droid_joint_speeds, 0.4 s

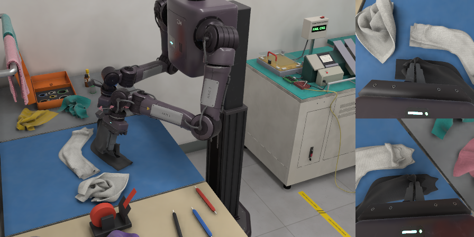R joints -11 19 -21 117 28 -94 36, 397 -214 856, 17 -12 -98, -61 -80 0, 4. L joints 13 14 -54 102 23 -91 49, 445 31 857, 32 10 -94, 30 -96 0, 3. Torso joints 802. Base. Camera 734 1334 1744, -36 -79 -50, -91 41 -1

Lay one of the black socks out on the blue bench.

[-0.11, -0.07, 0.02, -0.11, 0.00, 0.20, -0.04, 0.95, -0.07, 0.00, -0.04, -0.11, 0.02, 0.17, 0.03, 1.00, 0.000, 0.000, 0.000, 0.000]
